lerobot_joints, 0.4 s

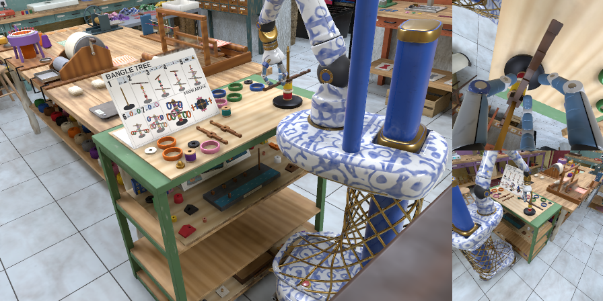R joints 10 23 -22 115 -3 46 -8, 387 -227 978, -13 -14 -98, 94 -35 -8, 42, tips 0 -29 147, 25 15 147, -25 14 146. Torso joints 578. Base. Camera -343 1122 1560, 52 -68 -51, -82 -57 -7
{"j1.pos": 10.0, "j2.pos": 23.5, "j3.pos": -21.6, "j4.pos": 114.8, "j5.pos": -3.2, "j6.pos": 45.9, "j7.pos": -7.9, "grip.pos": 29, "thumb_x.pos": 0.0, "thumb_y.pos": -29.3, "thumb_z.pos": 146.9, "index_x.pos": 24.8, "index_y.pos": 14.5, "index_z.pos": 146.7, "middle_x.pos": -25.0, "middle_y.pos": 14.3, "middle_z.pos": 146.4, "t1.pos": 577.9, "forward.pos": 0.0, "left.pos": 0.0, "turn_left.pos": 0.0}

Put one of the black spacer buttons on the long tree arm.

{"j1.pos": 9.8, "j2.pos": 25.0, "j3.pos": -22.4, "j4.pos": 112.5, "j5.pos": -1.6, "j6.pos": 47.8, "j7.pos": -3.8, "grip.pos": 30, "thumb_x.pos": 0.0, "thumb_y.pos": -29.4, "thumb_z.pos": 146.8, "index_x.pos": 25.2, "index_y.pos": 14.6, "index_z.pos": 146.8, "middle_x.pos": -24.9, "middle_y.pos": 14.5, "middle_z.pos": 146.5, "t1.pos": 577.9, "forward.pos": 0.0, "left.pos": 0.0, "turn_left.pos": 0.0}
